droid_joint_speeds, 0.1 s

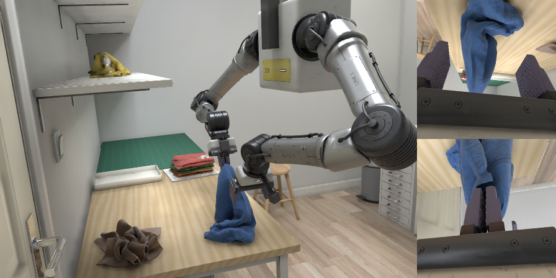R joints 39 40 -88 129 41 -68 -2, 262 -62 204, 0 38 -93, -100 0 0, 4. L joints 17 58 -65 129 50 -55 -28, 260 170 189, 0 -47 -88, 100 1 0, 90. Torso joints 549. Base. Camera 592 1068 576, -23 -95 -22, -97 25 -6

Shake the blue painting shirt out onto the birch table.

[0.19, 0.31, 0.19, 0.19, 0.48, 0.21, -0.19, 0.93, 0.02, 0.09, 0.02, -0.12, 0.48, 0.38, -0.34, 0.03, 0.000, 0.000, 0.000, 0.00]
